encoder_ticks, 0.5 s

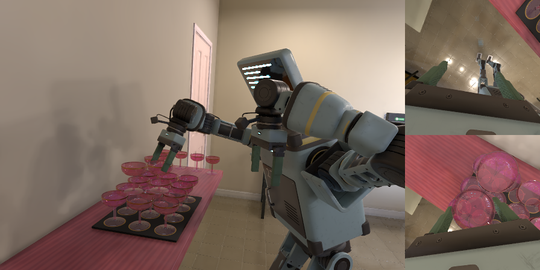R joints 122 9 -83 77 81 -85 49, 580 29 220, 42 14 -90, 34 -94 1, 88. L joints 157 67 -102 121 -56 108 -122, 325 317 272, 0 0 -100, 0 -100 0, 110. Torso joints 468. Base. Camera 641 947 465, -22 -96 -14, -98 21 6
3436,2145,1103,2921,2970,1081,2609,88,3832,2810,886,3427,1406,3273,656,110,468,0,0,2048

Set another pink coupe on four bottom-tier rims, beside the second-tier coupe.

3419,2150,1096,2933,2956,1094,2616,81,3832,2810,886,3427,1406,3273,656,110,468,0,0,2048
